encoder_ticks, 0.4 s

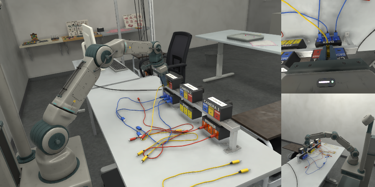R joints -26 44 -1 59 -6 64 27, 697 274 142, 25 0 -97, 0 100 0, 10. Torso joints 344. Base. Camera 167 -804 609, 30 87 -40, 93 -37 -9
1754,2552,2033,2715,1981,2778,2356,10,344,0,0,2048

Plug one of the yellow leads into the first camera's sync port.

1753,2550,2033,2719,1981,2774,2357,22,344,0,0,2048
